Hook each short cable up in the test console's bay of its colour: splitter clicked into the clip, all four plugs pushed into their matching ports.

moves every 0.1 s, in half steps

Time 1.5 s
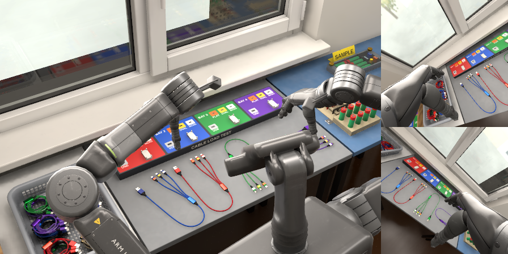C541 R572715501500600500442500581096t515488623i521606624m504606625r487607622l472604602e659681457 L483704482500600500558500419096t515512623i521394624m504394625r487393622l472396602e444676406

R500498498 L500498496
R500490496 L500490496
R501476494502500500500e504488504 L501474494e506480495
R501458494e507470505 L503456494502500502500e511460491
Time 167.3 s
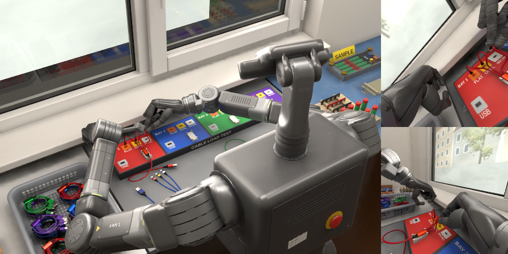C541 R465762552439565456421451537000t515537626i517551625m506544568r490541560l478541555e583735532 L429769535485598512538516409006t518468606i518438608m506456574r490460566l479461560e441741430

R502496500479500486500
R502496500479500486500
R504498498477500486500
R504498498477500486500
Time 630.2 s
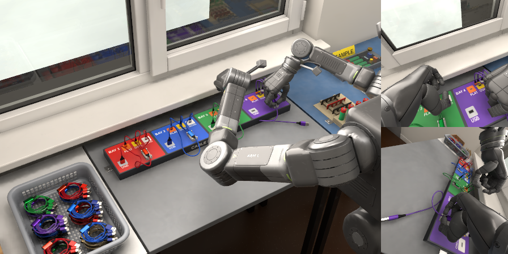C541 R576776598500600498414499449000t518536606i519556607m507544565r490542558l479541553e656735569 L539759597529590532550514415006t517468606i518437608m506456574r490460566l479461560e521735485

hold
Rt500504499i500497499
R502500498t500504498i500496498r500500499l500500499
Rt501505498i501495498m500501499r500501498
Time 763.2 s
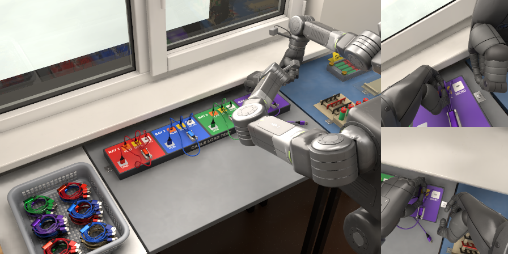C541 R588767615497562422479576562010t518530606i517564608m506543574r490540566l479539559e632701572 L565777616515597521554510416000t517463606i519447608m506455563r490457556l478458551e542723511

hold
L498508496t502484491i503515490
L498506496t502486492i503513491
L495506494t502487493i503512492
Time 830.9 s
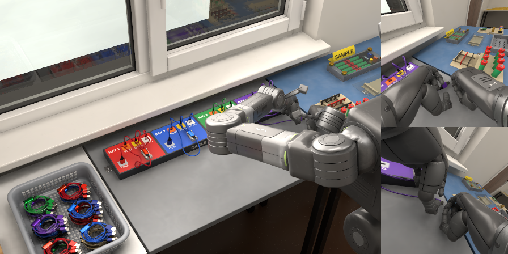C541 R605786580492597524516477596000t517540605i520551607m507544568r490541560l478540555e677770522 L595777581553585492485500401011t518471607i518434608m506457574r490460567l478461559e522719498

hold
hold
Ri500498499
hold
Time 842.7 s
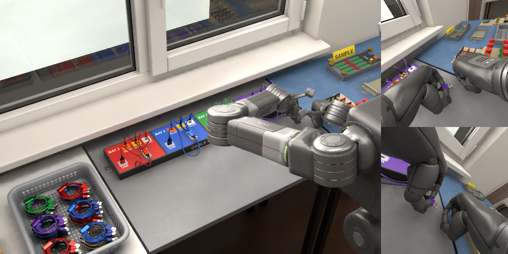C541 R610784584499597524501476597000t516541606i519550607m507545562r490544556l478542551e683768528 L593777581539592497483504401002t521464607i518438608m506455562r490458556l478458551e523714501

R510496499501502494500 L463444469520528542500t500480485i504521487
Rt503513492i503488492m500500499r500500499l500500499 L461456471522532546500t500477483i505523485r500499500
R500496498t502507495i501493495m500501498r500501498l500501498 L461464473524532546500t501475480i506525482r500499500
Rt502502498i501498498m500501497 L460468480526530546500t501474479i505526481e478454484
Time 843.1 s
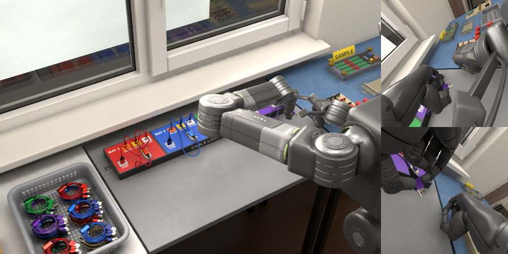C541 R611784584500597524501476597000t517541606i521550607m507546561r490544555l477543549e683768528 L584768576508599509460511409003t521463607i518438608m506455562r490457556l478458551e516704497

R500494498t501500499i500500499m499500500r499500500l501500500 L458472486528530546500t501475480i505525482
R498488502504494498500i499501500m500499504r500499502l501498503 L455476496530532543500t500478483i505523485
R495478509512482495500t501500499m500498506r500498504l501498504 L450484507534532541500t500480486i504521487
R488464517521468492500m500499505r500498504l501498504 L448490519536530537500t499484489i503517490m500500499r500499499l500500499
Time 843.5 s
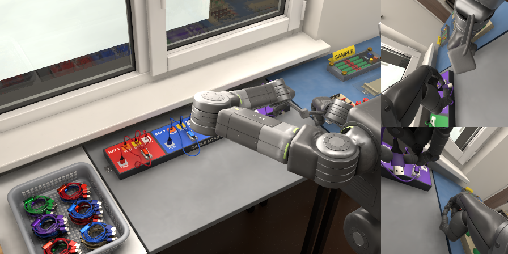C541 R610781586500596529492471595000t517539605i520551607m506544565r490542557l478541552e684767529 L573764578482593533437515424003t521464607i518438608m506455562r490457556l478458551e512698493

R476454526529458489500m500499503r500499503e535476549 L445496531539532534500t499488492i502513493
R463454530533454491500t500501500m500500502e531472553 L443500539541532532500m501500500
R447458531536450497500i500499500r500500501l501500501 L440504546541530530500t499486491i502515492m500500501l501500501
R435462530536450499500t501507497i501494497m500500501 L446512545534526525500t500483489i504517490r500501501
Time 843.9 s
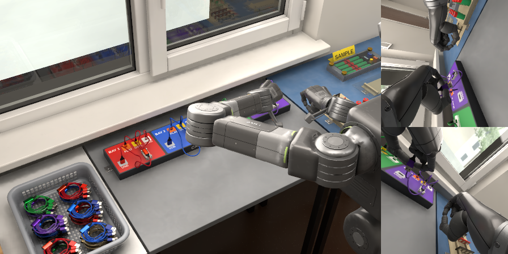C541 R601772593492586550460451578000t517539605i520551607m506544567r490542560l479540554e690762539 L561764588474574562419518445003t520464606i518438608m507455562r490456555l478458550e509702487

R433464532536450501500t502512493i502489493 L458524540526518518500t500481487i504519488
R437466530534454501500t502508496i501493496m500500497r500501497l500501498 L469532531515510511500t501478484i505522485
R448470527528460501500t501503499i500497499 L480532524t502476482i506524483
R463478517520472502500t501499500i501501500 L492522517t501479485i504521486r500499499
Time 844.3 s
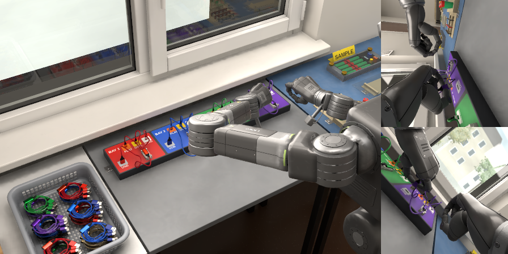C541 R588765600475574563440437550000t517540605i520550607m506544565r490543558l478541552e692757547 L555770594474566570414517452003t521464606i518438608m506455562r490457556l478458551e510711487

R485490507 Lt500483489i504517490m500500499r499499498l500500499
Rm500500501r500499501l500500501 L500500500t499487492i503513493
Rm500500502r500499502l500499502
Rt501506497i501494497m500500503r500499503 Lm500500501r500500501
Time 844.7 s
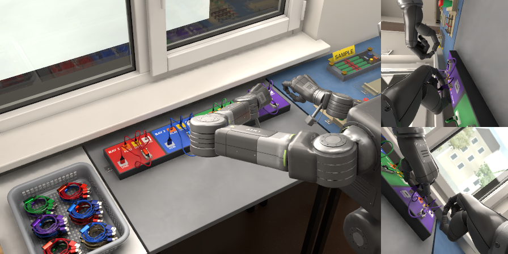C541 R587764600473572564439436547000t517539605i520551607m506544566r490542559l478541554e693756549 L555771595474566570414517452003t520464606i520438608m506455561r489456554l478458550e511712487

Rt502512494i502489493m500500501r500500501
R500498498t502512493i501489492m500501498r500501498l501501498
Rt501507496i499494496m500500497
Rt501501499i501499499m500500497r500501497
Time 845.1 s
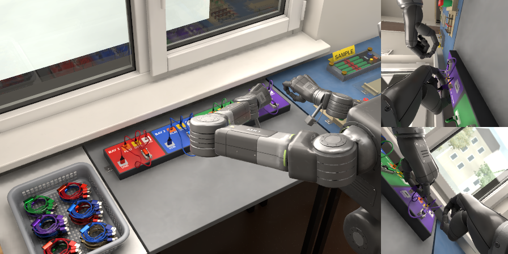C541 R587764600473572564439436547000t517541604i521550607m506544564r490543558l479541552e692756549 L554771595473566570414517452003t519464606i520438608m506455562r490456556l478458550e511712487

Rt501498500i500501500m500500497r500501498l500501498
Rm500501500r500500499l500500499
Rm500500502r500499502l500499501
Rt501502499i501498499m500499504r500499503l500499503
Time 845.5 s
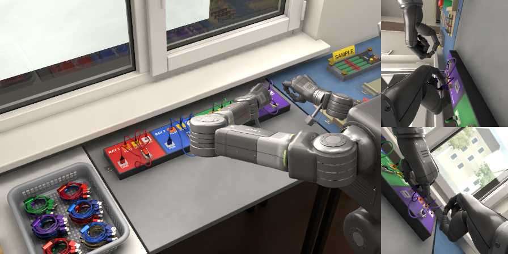C541 R587764600473572564440436547000t517539605i520551607m506545564r490542558l478541552e692756549 L555771595473566570414517452003t519464606i520438608m506455562r490456556l478458550e511712487

Rt501508496i501493495r500499503
Rt502513492i502488491m500500501r499500500l500500501 Lt502488493l500500501
Rt501509495i501492495m500500497r500501497l500501498
Rt501504498i501497498r500501497 L502498498502500500500
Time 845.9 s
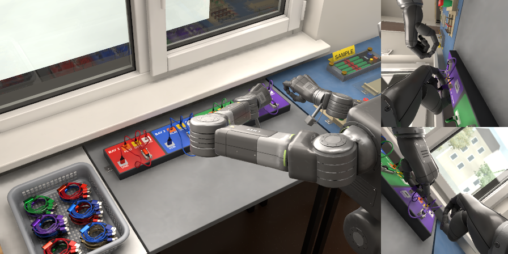C541 R587764600473572564440436547000t516540604i520550606m506544565r490542557l478541552e692756549 L555771595473566570414517452003t520464606i520438608m506455562r490456556l477458550e511712487

Rt501499501i501501501m500500497 L506506495512492503500e506556475
Rt501498501i501502501m500501499 L505516489526480504500
Rm500501502r500500501l501499501 L499516488524480504500t502485491i501516491e525612449
Rt500501499i499499499m500500504r500499502l501499502 L493508493514488503500t502482488i501518488e516554474
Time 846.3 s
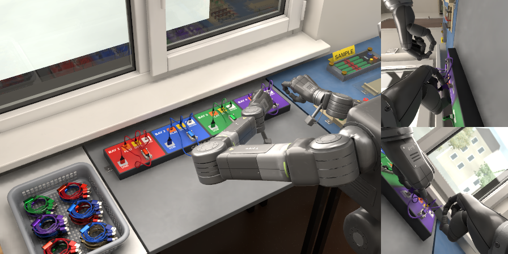C541 R587764600473572564440436547000t517539605i521552607m506545564r490543557l478541552e692756549 L554773594465556575419522445003t520464606i518438608m506455562r490456556l477458551e514729480

Rt501507496i501493495r500499503 L496502500t500484490i502516490l501500500e505514493
Rt502513493i502488492m500500501r500500501 L498502500t499487492i503513493e502506498
Rm500500498r500501498l500501499 L496498500t498487492e500502498
Rt501507497i498495498m500500497l500501498 L494500499e500500498
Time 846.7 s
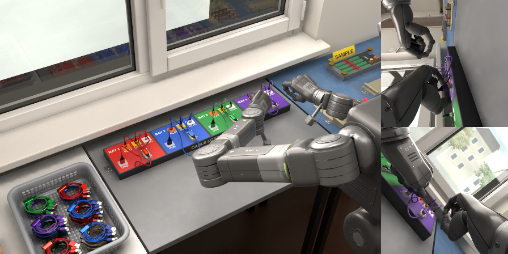C541 R587764600473572564440436547000t516541604i520550606m506544565r490543558l478541553e692756549 L554774594464555576420523445003t520464606i520438608m506455562r490456556l478458550e515730479

Rt502501499i501499499m500500497 L496500498500500504500e500502500
Rt501498501i500502501m500500497r499501498l500501498 L498500498503500508500
Rm500501500r499500500l501500500 L502502498505502516500t501486492i501515492
Rm500500503r500499502l501499502 L506500497508502521500t501483489i501518489
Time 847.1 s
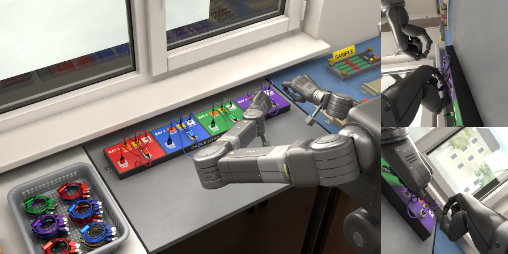C541 R587764600473572564440436547000t517539605i521552607m506545563r490543556l478542551e692756549 L553774594461550577417518446003t519464606i520438608m506455562r490456556l478458550e515732479

Rt501504498i500496498m500499504r500498503l501498503 L508502495508500521500t501480487i502520487
Rt502510494i502491494m500499503r500499502l500499502 L507504493508500517500t502478485i502522485
Rt502513492i502488491m500500499r500500499l500501500 L505502493505500512500t503476482i503525482
Rt502508495i503492494m500500497r500501497l500501498 L504500496t505473480i505527480
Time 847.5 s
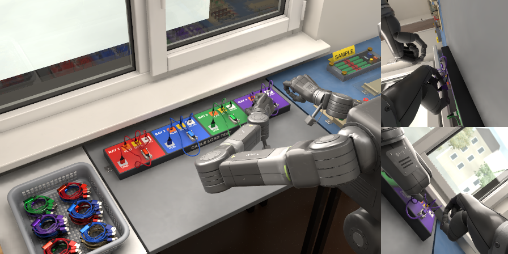C541 R587764600473572564440436547000t517541604i519551606m507544565r490542558l478541553e692756549 L554774593456542579416511447003t517464606i518438608m506455562r490456556l478458550e517735478

Rt501503498i502496498 Lt505474480
Rt501498501i501501501m500500497r500501498l500501498 Lt504477484i505524484r500500499
Ri501502501m500501499 Lt504476483i505524483
Rt500498501m500501502r500500501l501500501 L502502498t505473479i506527479
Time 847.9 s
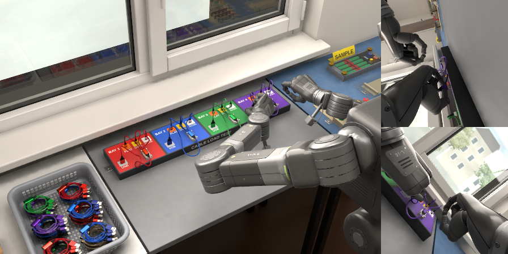C541 R587764600473572564440436547000t517539605i521552607m507544562r490543556l478542551e692756549 L554774593456542579416511447003t516464606i518438609m506455562r490456555l478458550e517735478

Rt500500499i500499499m500500504r500499503l501499503 L500508498
Rt501507496i501493495 L498512496502500498500
Rt502513493i502488492m500500501r500500501l500499501 L496514496503500494500
Rm500500498r500501498l500500498 L493516495503500494500
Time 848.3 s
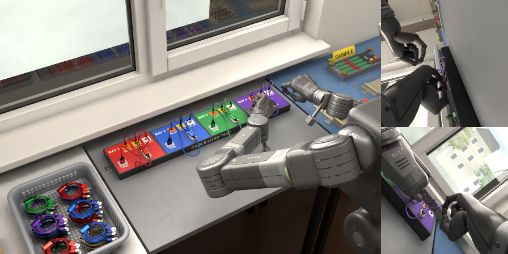C541 R587764600473572564440436547000t517541604i521550606m506544566r490542559l478541553e692756549 L554775593457541580416515448002t515463606i518437609m506455562r490456555l478458550e518737476

Rt501507497i499495497m500500497 L496516496500500498500
Rt502501499i501498499m500500497r500501497l500501498 L498514496496500504500
Rt501498501i500501501m500501497l500501498
Ri497502501m500500501r499500500l501500500
